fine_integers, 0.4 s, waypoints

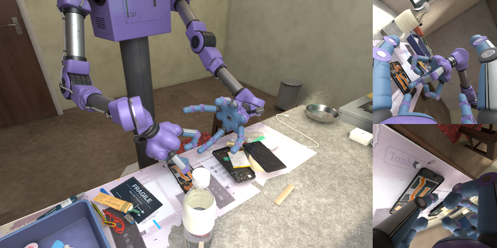R 607 -262 40, 27 52 -81, 37 72 59, 16, tips 0 -2 179, 34 0 132, 0 34 132, -34 0 132. L 648 -190 156, -7 -100 4, 24 2 97, 195, tips 0 110 179, 110 0 179, 0 -110 179, -110 0 179. Camera 991 -678 547, -57 62 -53, 74 68 0
60711,-26167,4028,6663,27781,9035,1650,0,-197,17925,3431,12,13186,13,3413,13172,-3450,32,13197,64813,-18970,15558,15306,1371,-2477,19540,0,10975,17883,10985,0,17878,1,-10980,17880,-10984,0,17878

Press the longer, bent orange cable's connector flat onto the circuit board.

65109,-30229,4882,6653,27797,9061,1463,0,-71,17911,3438,19,13249,12,3425,13163,-3476,50,13189,62640,-22372,13602,15330,1383,-2464,19540,0,10979,17881,10987,0,17877,1,-10987,17877,-10987,0,17877
